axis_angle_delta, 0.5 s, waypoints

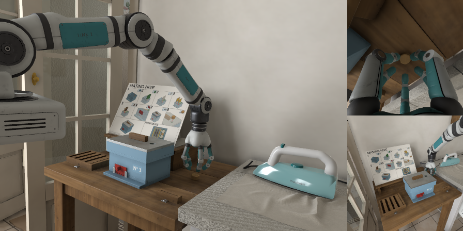R 738 62 862, 0 1 -100, 10 -99 -1, 48, tips 0 -32 146, 30 -10 146, 19 26 147, -19 26 146, -30 -10 147. Base. Camera -25 -698 1227, 63 76 -15, 77 -63 5

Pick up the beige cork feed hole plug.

position: 0.0 0.0 -3.6; rotation: -0.91 -0.20 -0.37 0.7; gripper: 4.8; thumb: 0.0 -0.1 0.0; index: 0.1 0.0 0.0; middle: 0.0 0.0 0.0; ring: 0.0 0.0 0.0; little: 0.0 0.0 0.0
base: 0.0 0.0 0.0
